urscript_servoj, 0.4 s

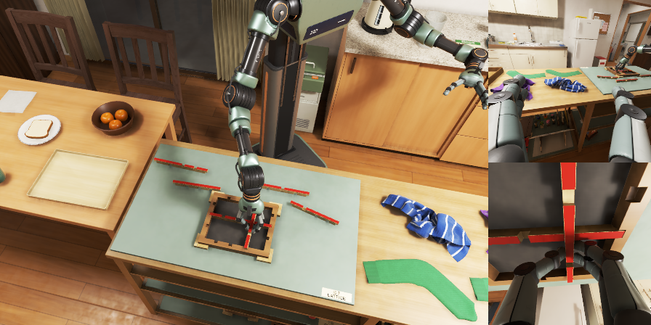R joints 17 38 56 33 -64 -66, 516 -598 44, 25 -16 -96, 68 73 5, 6, tips 0 -12 145, 12 11 147, -12 11 147. L joints 17 40 65 122 -74 -1, 590 347 283, 52 -85 -11, -85 -52 1, 126, tips 0 75 145, 12 -74 147, -12 -74 147. Torso joints 826. Base. Camera 1051 -960 1290, -51 32 -80, 53 85 0
servoj([0.3043, 0.6685, 0.9858, 0.5707, -1.1113, -1.1475]) # right
rq_move(243) # right
set_thumb([0.000, -0.012, 0.145]) # right
set_index([0.012, 0.011, 0.147]) # right
set_middle([-0.012, 0.011, 0.147]) # right
servoj([0.2906, 0.6958, 1.1393, 2.1323, -1.2912, -0.0119]) # left
rq_move(0) # left
set_thumb([0.000, 0.075, 0.145]) # left
set_index([0.012, -0.074, 0.147]) # left
set_middle([-0.012, -0.074, 0.147]) # left
set_torso([0.826])
set_base([0.000, 0.000, 0.0000])

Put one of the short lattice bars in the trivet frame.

servoj([0.2969, 0.6772, 1.0065, 0.5770, -1.1245, -1.1394]) # right
rq_move(255) # right
set_thumb([0.000, 0.008, 0.135]) # right
set_index([0.012, -0.005, 0.140]) # right
set_middle([-0.012, -0.008, 0.138]) # right
set_base([0.000, 0.000, 0.0003])
